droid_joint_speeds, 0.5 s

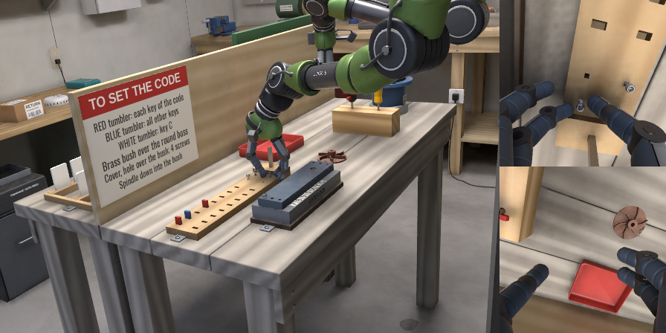R joints 17 -17 125 -37 -92 -116, 338 -369 192, 0 0 -100, -4 100 0, 72, tips 0 -45 145, 12 44 147, -12 44 147. L joints -42 8 73 -24 -47 -141, 463 -76 34, 0 0 -100, 97 -25 0, 23, tips 0 13 146, 12 -38 147, -12 -16 147. Torso joints 776. Base. Camera 197 1098 490, 24 -91 -34, -97 -22 -10

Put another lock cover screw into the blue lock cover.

[0.00, 0.00, 0.00, 0.00, 0.00, 0.00, 0.43, 0.000, 0.000, 0.000, 0.000, 0.000, 0.000, 0.000, 0.000, 0.000, 0.00, 0.00, 0.00, 0.00, 0.00, 0.00, 0.88, 0.000, -0.004, 0.000, 0.000, 0.000, 0.000, 0.000, 0.015, -0.007, 0.000, 0.000, 0.000, 0.000]
